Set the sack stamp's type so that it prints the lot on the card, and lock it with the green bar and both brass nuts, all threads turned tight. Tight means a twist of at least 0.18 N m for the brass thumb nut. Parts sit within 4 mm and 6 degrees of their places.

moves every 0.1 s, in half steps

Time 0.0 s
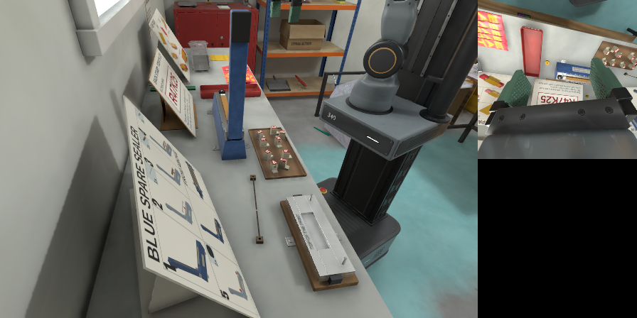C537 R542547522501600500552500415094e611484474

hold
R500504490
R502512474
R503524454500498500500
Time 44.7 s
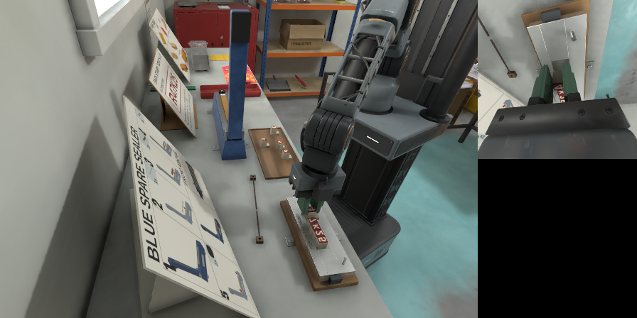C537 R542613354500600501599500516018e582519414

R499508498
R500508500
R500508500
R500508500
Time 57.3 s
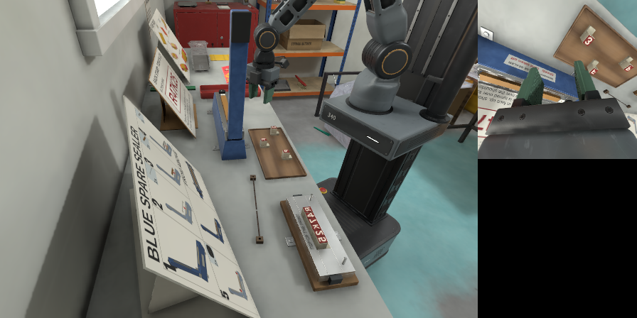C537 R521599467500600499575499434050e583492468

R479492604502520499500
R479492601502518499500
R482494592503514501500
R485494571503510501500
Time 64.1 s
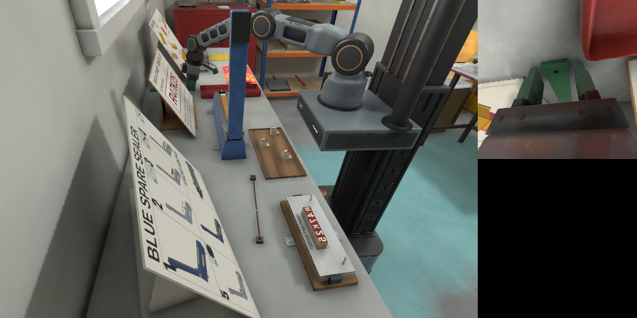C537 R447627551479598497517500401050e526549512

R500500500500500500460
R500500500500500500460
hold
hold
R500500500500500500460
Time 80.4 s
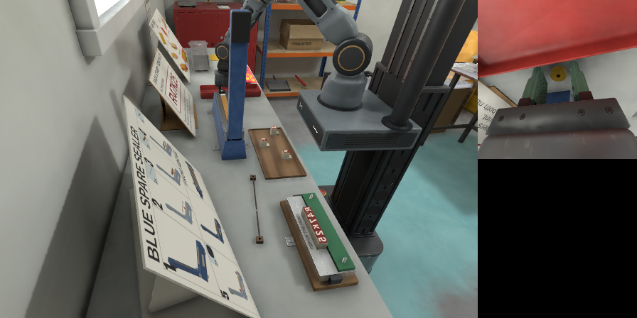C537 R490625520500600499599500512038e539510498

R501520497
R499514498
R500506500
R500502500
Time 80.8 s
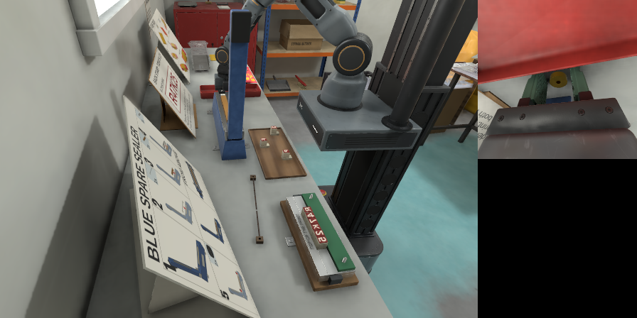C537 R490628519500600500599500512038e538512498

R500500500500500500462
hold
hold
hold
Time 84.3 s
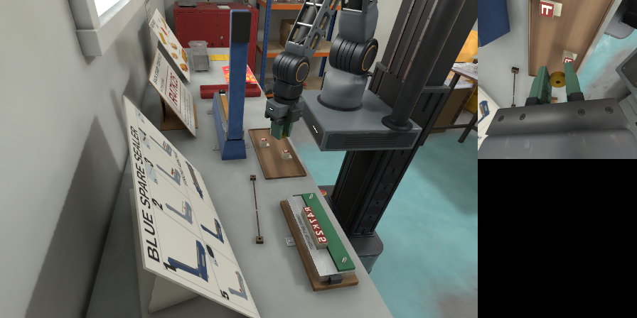C537 R534607419500600500584500555023e571490452

R526502388499468498500
R524502389497470499500
R522502391498470501500
R524504389500472500500
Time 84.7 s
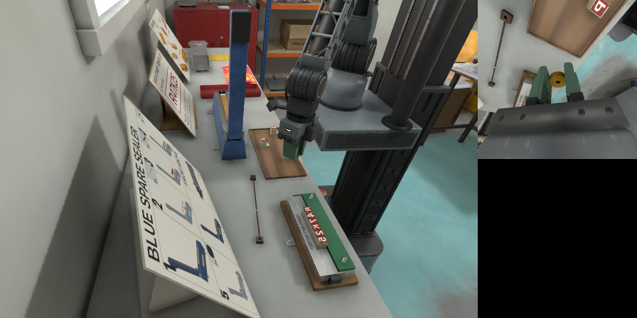C537 R540607392500600500566500575023e571494440

R524504389499476498500
R522508398497480499500
R520514412497484499500
R513524438498488501500
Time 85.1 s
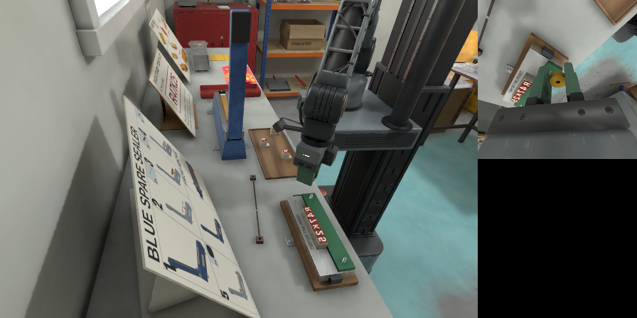C537 R544608373500600500555500584023e572502428

R506528469
R502520489
R501506497499500498500
hold
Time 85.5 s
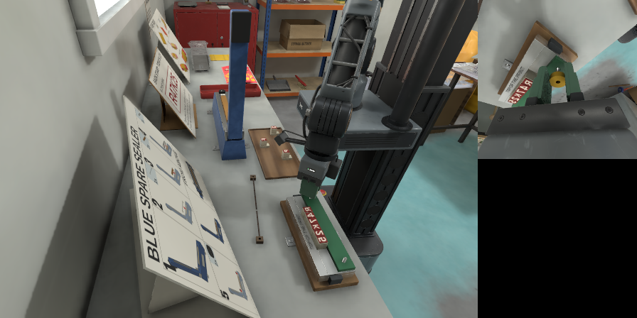C537 R546613367500600500552500585023e571505424

hold
hold
R500502500
R501506497
R501508497
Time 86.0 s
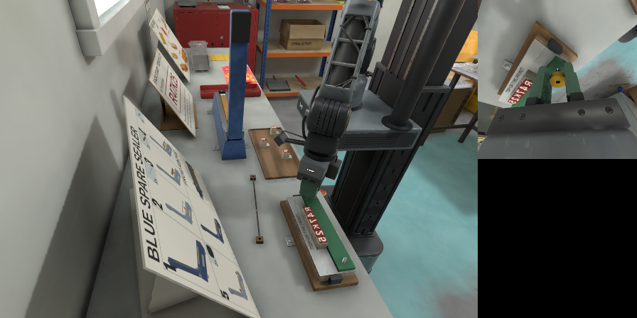C537 R546613367500600500552500585023e571506423

R500508500
R501508502
R500510500
R500510500
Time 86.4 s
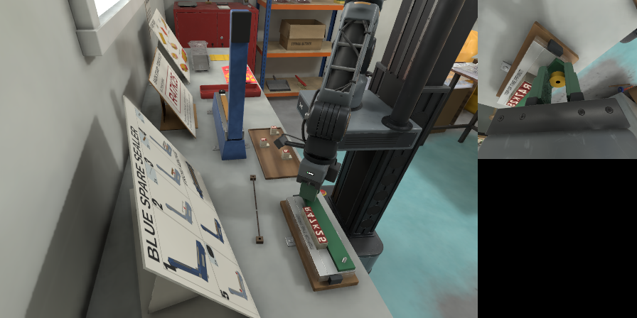C537 R546615367500600499552500585023e571507422

R500508500
R501506502
hold
hold
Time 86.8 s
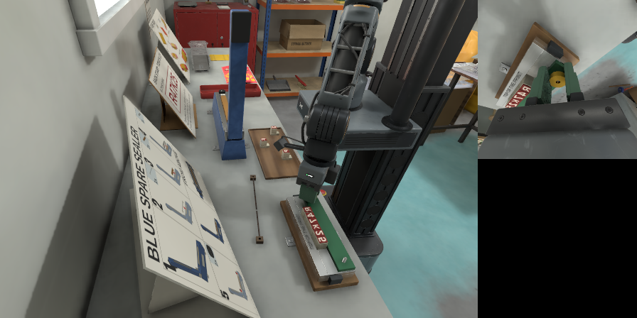C537 R546616367500600500552500585023e571507422

R501502504500548500500
R503502505500596500500
R503502505500612500500
R505502504499614498500
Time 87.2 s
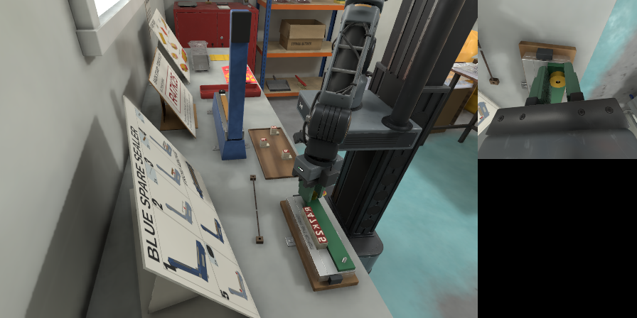C537 R546616367500600500589500545023e571507422

R505502504501616497500
R507502503501618497500
R506502501501616497500
R504502499501614497500
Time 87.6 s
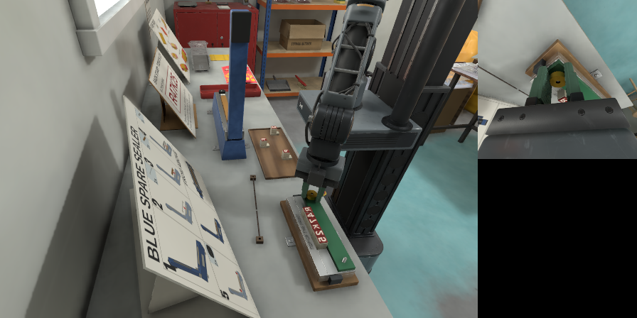C537 R548616367499600500587500450023e572506422

R504502499501614497500
R503502498499614498500
R502502496499614498500
R502502496498614497500
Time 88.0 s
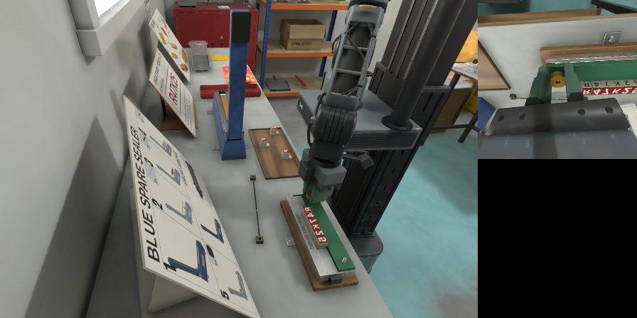C537 R548616366499600500519500402023e572507422

R499502496498614497500
R499502496499616498500
R498502497499616498500
R498502497499614498500
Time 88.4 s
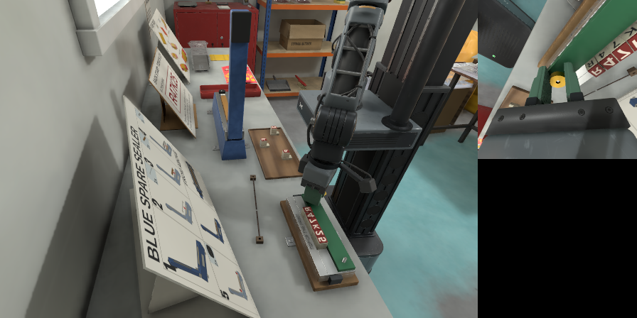C537 R548616365500600500446500416023e572507421

R496502498499614498500
R494502499499616498500
R494502499499616498500
R494502502499608498500
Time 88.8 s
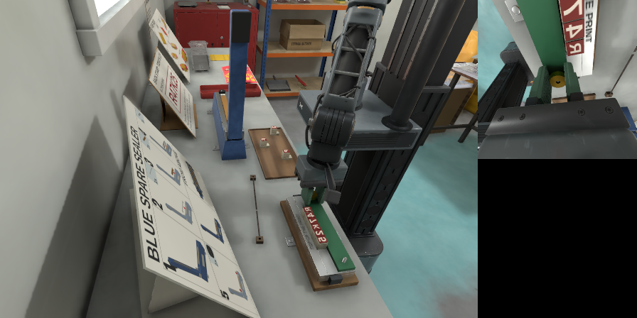C537 R547617364500600500400500497023e571508421

R496502501499566498500
R498502501
R498502501500504500500
hold
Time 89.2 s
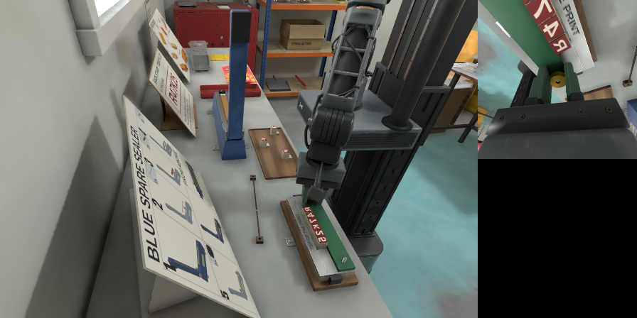C537 R547617364499600500401500516023e571508421

hold
R500502500500500500511
hold
hold
hold
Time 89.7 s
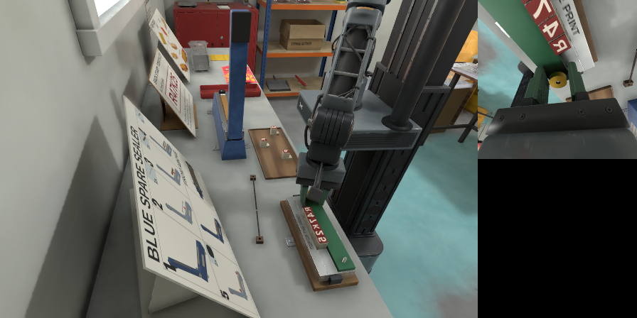C537 R547617364499600500401500517034e571508421

R499500503499490498500
R500498507500452500500
R501494509501412502500
R502496506500390500500
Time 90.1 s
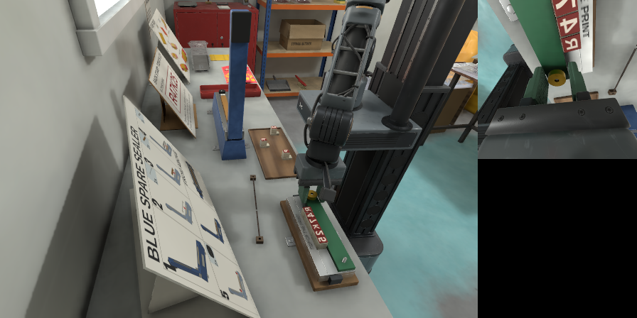C537 R547617365500600500400500492034e571507421

R501498504500388500500
R498500501500388500500
R500500500499388503500
R500500500499388503500
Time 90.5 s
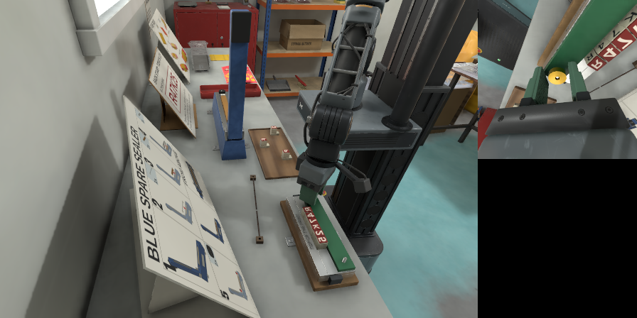C537 R547616366500600500439500420034e571507422

R500498500500388500500
R500500500500386500500
R500500500501388502500
R500500500501388502500
